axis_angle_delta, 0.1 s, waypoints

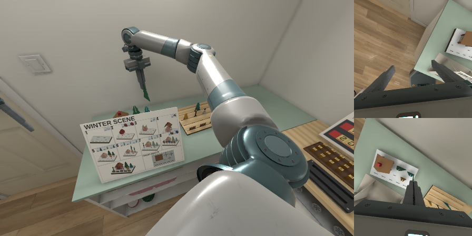R 714 -404 255, 0 0 -100, -6 -100 0, 2. L 684 160 308, -1 1 -100, 9 -100 -1, 128. Base. Head -47 44. Camera 113 -61 632, 49 -53 -70, -73 -68 0

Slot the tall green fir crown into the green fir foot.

right position: 3.7 6.4 -0.6; rotation: 0.01 -0.02 -1.00 13.6; gripper: 0.0
left position: 0.0 0.0 0.0; rotation: -0.52 -0.07 -0.85 0.8
base: 0.0 0.0 0.0
head: 0.1 0.0
